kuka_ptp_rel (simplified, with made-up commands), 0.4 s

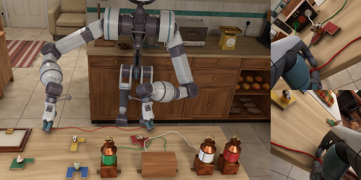R joints 26 63 -22 105 32 -52 30, 648 -503 0, 6 -18 -98, 100 2 5, 6, tips 24 39 133, 27 77 135, 8 54 93. L joints 35 26 -44 121 -9 -100 54, 569 105 0, 1 17 -99, -97 -23 -5, 5, tips 24 -40 133, 27 -77 134, 9 -54 93. Torso joints 508. Base. Camera 1848 22 1035, -86 -1 -51, -4 100 5

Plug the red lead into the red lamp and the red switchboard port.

R: PTP_REL {A1 -0.06, A2 0.03, A3 0.03, A4 0.01, A5 -0.01, A6 0.07, A7 0.02}
R: GRIP(5.8)
L: GRIP(0.0)
L: SET_thumb({thumb_x 0.5, thumb_y -7.4, thumb_z -3.0})
L: SET_index({index_x 1.1, index_y 6.7, index_z -2.7})
L: SET_middle({middle_x 0.0, middle_y -0.1, middle_z -5.6})
